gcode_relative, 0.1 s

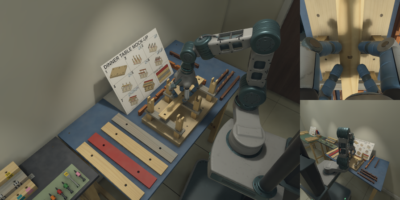R 400 -107 968, 0 0 -100, 55 -84 0, 51, tips 0 -35 158, 35 0 158, 0 35 158, -35 0 158. Base. Camera 162 686 1881, 30 -57 -76, -88 -47 0

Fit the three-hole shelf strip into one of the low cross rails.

G91 G1 X0.0 Y-0.1 Z-1.0 A0.2 B0.1 C0.3 S36.5
